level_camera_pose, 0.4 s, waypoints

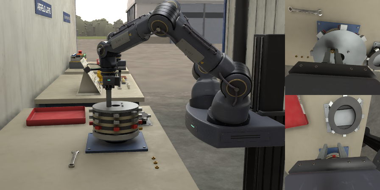R -138 250 1669, 0 100 0, 99 0 10, 33. L -140 288 1387, 0 100 0, -11 0 99, 13. Base. Camera 1289, 0 18 98, 100 0 0
R466563667500600500599500510033 L465572597500600500489500599013 B500500500

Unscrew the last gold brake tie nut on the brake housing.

R466563667500600500600500510033 L465572597500600500469500595008
